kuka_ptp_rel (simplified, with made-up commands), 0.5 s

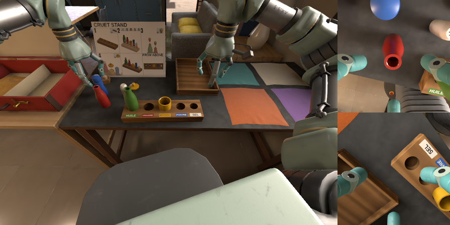R joints 105 54 -81 104 -128 137 91, 459 -301 189, 1 0 -100, 0 100 0, 74, tips 0 -45 146, 39 22 147, -39 23 146. L joints 110 20 -104 59 -108 114 -61, 617 169 170, -1 0 -100, 49 -87 0, 75, tips 0 46 147, 39 -23 147, -39 -23 147. Torso joints 245. Base. Head -16 50. Camera 100 -22 475, 61 -18 -77, -28 -96 0

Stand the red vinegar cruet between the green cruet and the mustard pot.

R: GRIP(73.6)
L: PTP_REL {A1 -1.11, A2 0.61, A3 0.26, A4 1.30, A5 -0.20, A6 -1.39, A7 1.42}
L: GRIP(75.4)
